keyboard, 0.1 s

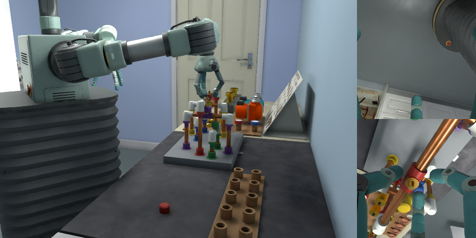R 114 214 1214, 5 100 -1, -95 5 30, 38, tips 0 -28 146, 20 17 146, -21 16 146. L -331 224 1523, 0 100 0, 53 0 -85, 142, tips 0 82 147, 71 -41 147, -71 -41 147. Base. Camera 441, 0 25 97, 100 0 0

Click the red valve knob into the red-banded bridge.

R> r14 z5 thumb 0 2 0 index -1 0 0 middle 1 -1 0
